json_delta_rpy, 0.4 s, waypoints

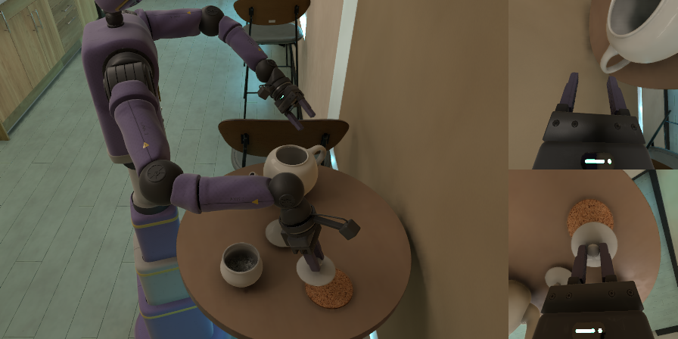R 318 -524 1188, 31 -24 -92, -62 -79 0, 19. L 442 -141 1252, 32 -84 -43, -45 26 -86, 42. Camera 72 -935 1818, 21 73 -65, 96 -28 0

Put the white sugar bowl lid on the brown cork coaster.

{"right": {"position": {"x": 32.2, "y": -14.9, "z": -23.3}, "rotation": {"roll": -0.3, "pitch": -0.1, "yaw": -6.7}, "grip": 0.00}, "left": {"position": {"x": -0.1, "y": -0.4, "z": -0.1}, "rotation": {"roll": 0.0, "pitch": 0.0, "yaw": -0.1}}}
